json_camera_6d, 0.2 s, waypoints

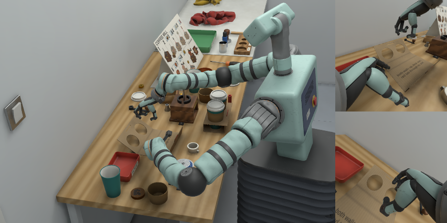R -94 37 1937, 0 93 36, -94 -12 31, 26, tips 13 13 91, 13 66 91, 5 36 63. L -37 164 1843, 47 32 82, 82 19 -54, 60, tips 13 10 103, 12 -88 104, 5 -37 62. Base. Camera 1182, -6 -84 -54
{"right": {"position": [-0.094, 0.037, 1.937], "rotation": [-0.332, 0.342, -0.879, -0.943, -0.121, 0.310], "gripper": 0.026, "thumb": [0.013, 0.013, 0.091], "index": [0.013, 0.066, 0.091], "middle": [0.005, 0.036, 0.063]}, "left": {"position": [-0.037, 0.164, 1.843], "rotation": [0.328, -0.928, 0.176, 0.821, 0.188, -0.539], "gripper": 0.060, "thumb": [0.013, 0.010, 0.103], "index": [0.012, -0.088, 0.104], "middle": [0.005, -0.037, 0.062]}, "base": [0.000, 0.000, 0.000]}

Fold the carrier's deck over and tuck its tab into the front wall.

{"right": {"position": [-0.087, 0.027, 1.951], "rotation": [-0.349, 0.340, -0.873, -0.937, -0.129, 0.324], "gripper": 0.026, "thumb": [0.013, 0.012, 0.090], "index": [0.013, 0.065, 0.091], "middle": [0.005, 0.036, 0.063]}, "left": {"position": [-0.031, 0.154, 1.857], "rotation": [0.344, -0.924, 0.167, 0.812, 0.203, -0.547], "gripper": 0.060, "thumb": [0.013, 0.010, 0.103], "index": [0.013, -0.089, 0.104], "middle": [0.006, -0.038, 0.063]}, "base": [-0.001, 0.010, 0.010]}
